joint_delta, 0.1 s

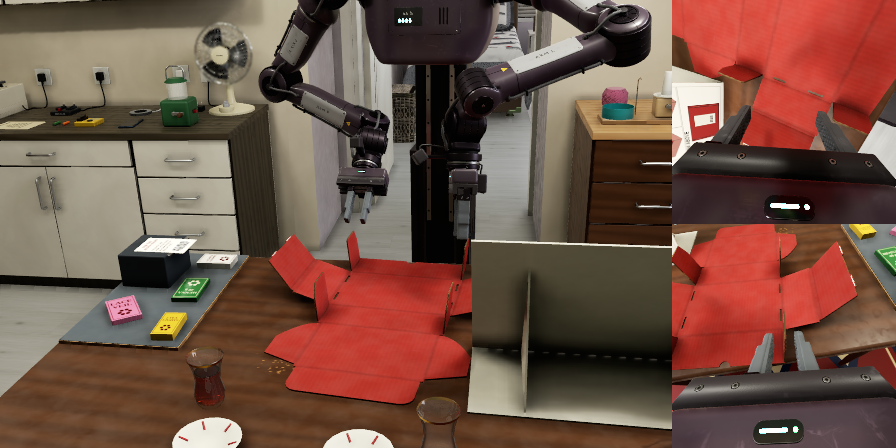R joints -14 40 -74 113 66 -29 19, 302 -122 103, 79 2 -62, 3 -100 0, 26. L joints 65 41 -97 107 -63 -42 72, 431 134 137, 32 2 -95, -92 -22 -31, 84. Torso joints 850. Base. Camera 1732 338 658, -88 -31 -35, -32 95 -5

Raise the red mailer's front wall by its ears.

L507500484508519494424500 B500500500
